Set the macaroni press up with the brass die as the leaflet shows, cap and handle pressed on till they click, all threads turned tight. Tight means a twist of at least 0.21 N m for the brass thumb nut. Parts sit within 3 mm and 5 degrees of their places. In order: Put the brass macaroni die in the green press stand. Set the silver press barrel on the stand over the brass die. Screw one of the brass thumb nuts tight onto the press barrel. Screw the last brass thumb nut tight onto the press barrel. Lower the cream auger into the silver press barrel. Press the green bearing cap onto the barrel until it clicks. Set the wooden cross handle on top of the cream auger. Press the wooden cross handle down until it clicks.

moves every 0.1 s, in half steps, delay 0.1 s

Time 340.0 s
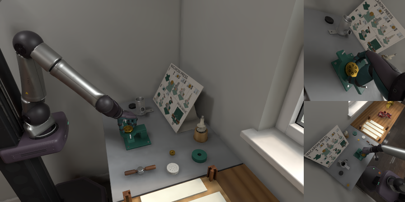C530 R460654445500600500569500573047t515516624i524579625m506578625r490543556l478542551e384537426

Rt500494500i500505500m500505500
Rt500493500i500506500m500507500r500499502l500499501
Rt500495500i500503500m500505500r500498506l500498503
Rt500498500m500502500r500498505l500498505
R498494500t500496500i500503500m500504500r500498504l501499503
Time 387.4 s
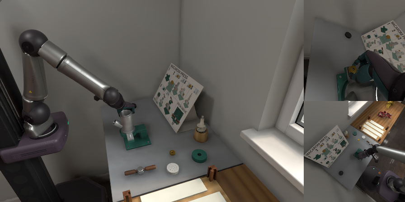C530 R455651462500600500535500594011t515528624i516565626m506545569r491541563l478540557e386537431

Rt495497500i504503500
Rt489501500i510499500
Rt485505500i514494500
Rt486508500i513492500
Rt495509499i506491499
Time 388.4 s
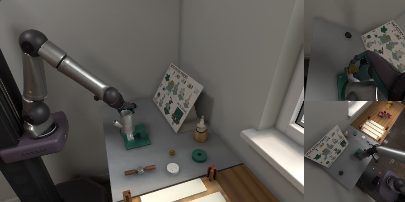C530 R455651462500600500535500594001t501536624i529558626m506545569r491541563l478540557e386537431

Rt511508498i494491496
Rt512509497i493491496
Rt513509496i493490495
Rt513511496i494489496
Ri495488496
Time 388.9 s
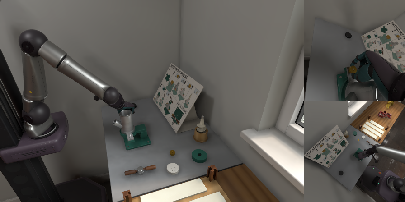C530 R455651462500600500535500594008t507531624i522563626m506545569r491541563l478540557e386537431

Rt510513496
Rt504499500i497501500
Rt502496500i499504500
Rt500495500i499505500
Rt497496500i502504500
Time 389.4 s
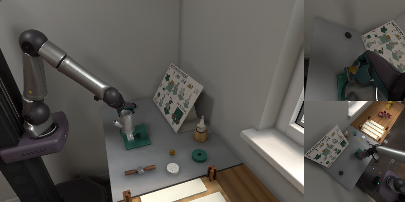C530 R455651462500600500535500594014t515526624i515567626m506545569r491541563l478540557e386537431

Rt491499500i508501500
Rt486504500i513496500
Rt485508500i514493500
Rt491509499i508492499
Rt501511499i501490498
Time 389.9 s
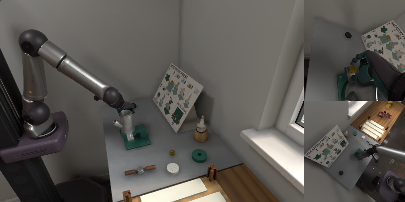C530 R455651462500600500535500594011t499528625i530565626m506545569r491541563l478540557e386537431

Rt509513499i494487497
Rt511513498i493486496
Rt511507499i494491497
Rt511507499
Rt512507499i494491497
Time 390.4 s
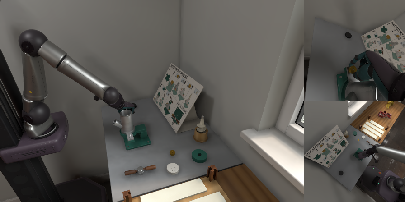C530 R455650462500600500535500594001t501535624i529559626m506545569r491541563l478540557e386537431

Rt512508498i493491496
Rt513509497i493491496
Rt513510496i493490495
Rt513512496i495489496
Ri496488496
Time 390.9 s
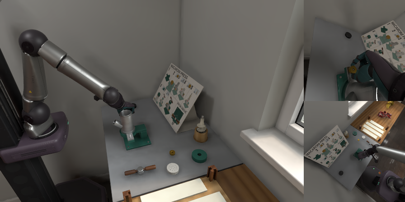C530 R455651462500600500535500594010t508529624i520564626m506545569r491541563l478540557e386537431

Rt509514496
Rt503498500i497502500
Rt502495500i499505500
Rt500495500i500505500
Rt494497500i505503500
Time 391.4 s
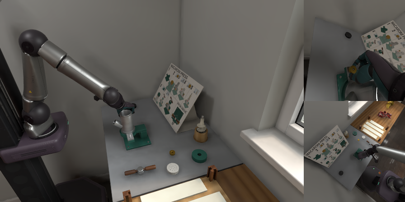C530 R455651462500600500535500594014t514527624i515567626m506545569r491541563l478540557e386537431

Rt488502500i512498500
Rt485507500i515494500
Rt488509500i511492500
Rt496510499i503491499
Rt505512499i496488498
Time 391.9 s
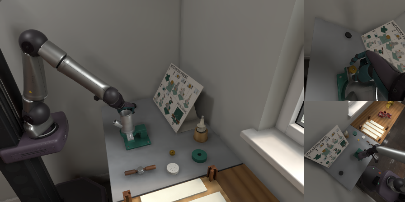C530 R455651462500600500535500594011t499529625i530565626m506545569r491541563l478540557e386537431

Rt511514498i493486496
Rt512508500i494490497
hold
Rt512507499i494491497
Rt513508498i494491496
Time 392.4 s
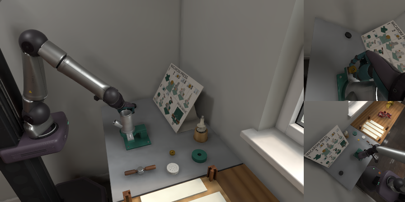C530 R455650462500600500535500594002t501535624i528559626m506545569r491541563l478540557e386537431

Rt513509497i493490496
Rt513510496i493490495
Rt513511496i494489495
Rt512513496i495488496
Rt511514496
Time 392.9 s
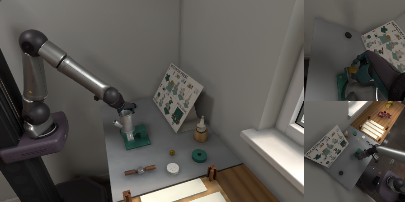C530 R455651462500600500535500594010t509529624i519565626m506545569r491541563l478540557e386537431

Rt505499500i497501500
Rt503496500i499503500
Rt501495500i500504500
Rt497497500i503503500
Rt490500500i509500500
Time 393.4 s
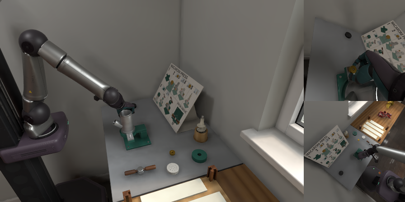C530 R455651462500600500535500594016t514525624i515569626m506545569r491541563l478540557e386537431

Rt485505500i514495500
Rt486508500i514492500
Rt493509499i507491499
Rt503511499i499490498
Rt510513499i493487497
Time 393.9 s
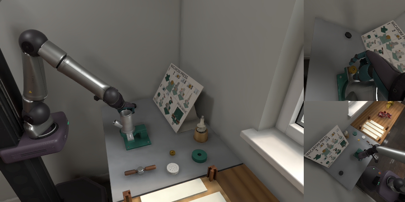C530 R455651462500600500535500594008t498531624i532563626m506545569r491541563l478540557e386537431

Rt511512498i493487496
Rt512508500i494490497
Rt512507499i494491496
Rt512508498i493491496
Rt512509497
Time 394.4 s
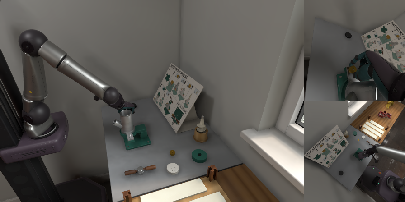C530 R455650462500600500535500594004t503533625i527560626m506545569r491541563l478540557e386537431

Rt512510497i493490496
Rt512511496
Rt512512496i494488496
Ri496487496
Rt508514496
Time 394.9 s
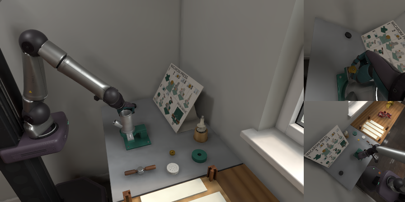C530 R455651462500600500535500594010t512529624i518564626m506545569r491541563l478540557e386537431

Rt502497500i498503500
Rt500494500i499506500
Rt498495500i501505500
Rt493498500i507502500
Rt487503500i513497500
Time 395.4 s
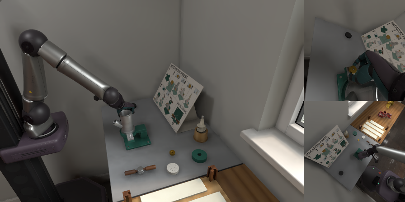C530 R455651462500600500535500594017t514525624i515569626m506545569r491541563l478540557e386537431

Rt485507500i515493500
Rt489508499i510492499
Rt499510500i502491499
Rt507513499i495488497
Rt511514498i492486496
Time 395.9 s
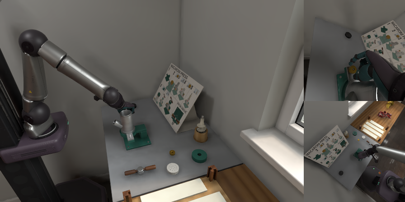C530 R455651462500600500535500594006t498532624i531561625m506545569r491541563l478540557e386537431

Rt511508499i494491497
Rt511507499i494491497
Rt511507499i494491497
Rt512508498i494491496
Rt513509497i494491496
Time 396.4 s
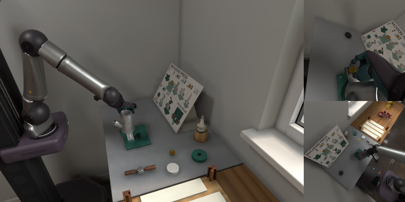C530 R455651462500600500535500594004t503533624i527560626m506545569r491541563l478540557e386537431

Rt513510496i494490495
Rt512511496i494489496
Rt511513496i495488496
hold
Rt503498500i497502500
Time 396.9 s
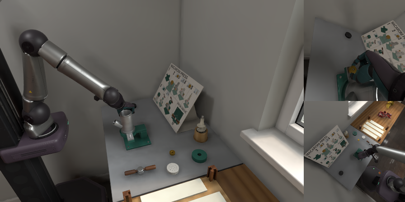C530 R455651462500600500535500594011t513529624i517564626m506545569r491541563l478540557e386537431

Rt501495500i499505500
Rt500495500i500505500
Rt495497500i504503500
Rt489501500i510499500
Rt485506500i515495500
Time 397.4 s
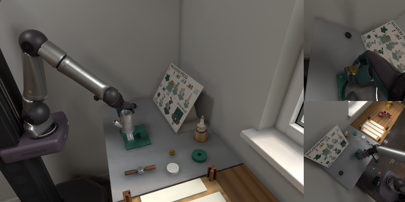C530 R455651462500600500535500594018t513524624i516570626m506545569r491541563l478540557e386537431

Rt486508500i513493500
Rt495509499i506491499
Rt504512499i497489498
Rt511514498i493486496
Rt512508499i493490497
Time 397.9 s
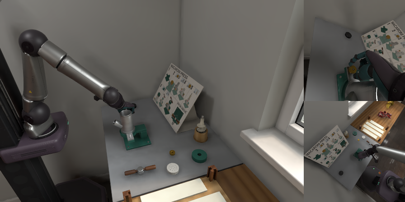C530 R455651462500600500535500594002t499535624i531559625m506545569r491541563l478540557e386537431

hold
Rt511507499i494491497
Rt512508498i494491496
Rt513509498i494490496
Rt513510497i493490496
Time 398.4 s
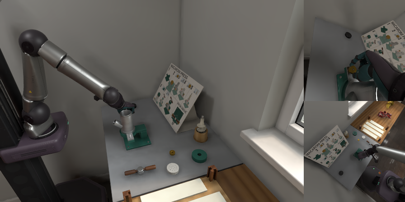C530 R455651462500600500535500594005t503532624i525561626m506545569r491541563l478540557e386537431

Rt513511496i494489496
Rt512512496i494488496
Rt511514496
Rt505499500i497501500
Rt502497500i499504500
